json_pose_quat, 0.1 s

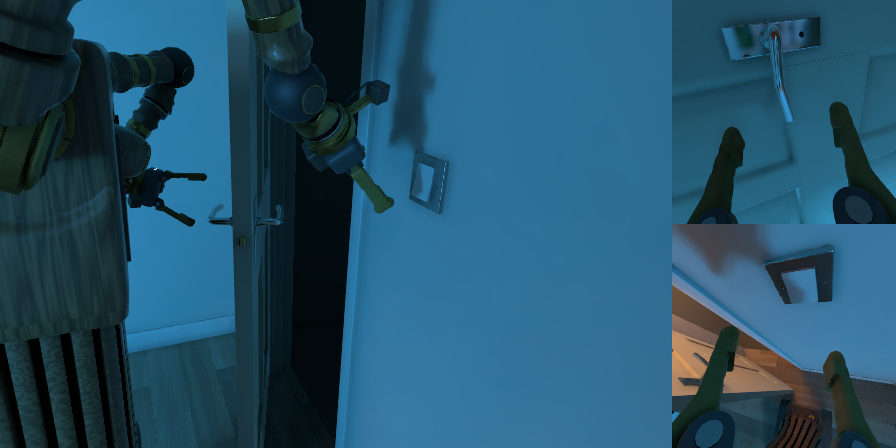R 483 -149 1208, 70 36 -61, 0 -86 -50, 100. L 291 340 1038, 90 -33 -27, -29 -1 -96, 100. Camera 152 -730 1373, 41 84 -35, 91 -42 5
{"right": {"position": [0.483, -0.149, 1.208], "rotation": [0.241, -0.893, 0.100, -0.368], "gripper": 0.100}, "left": {"position": [0.291, 0.340, 1.038], "rotation": [0.317, -0.492, 0.627, -0.514], "gripper": 0.100}}

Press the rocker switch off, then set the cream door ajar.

{"left": {"position": [0.278, 0.354, 1.048], "rotation": [0.311, -0.499, 0.633, -0.504]}}
